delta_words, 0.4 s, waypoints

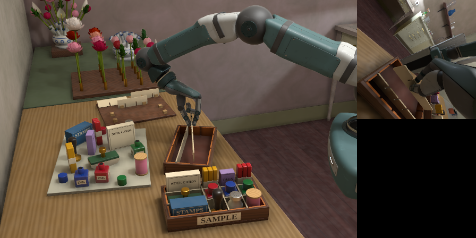R 28 544 1095, 8 94 -34, 99 -13 -11, 0, tips 16 40 124, 16 54 125, 7 45 63. Base. Camera 637, -1 44 90, 100 2 0

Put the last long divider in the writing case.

R left 9 down 11 away 1 tipnear 2 ccw 2 tipleft 1t499509497i502491496m500500500 B500500500
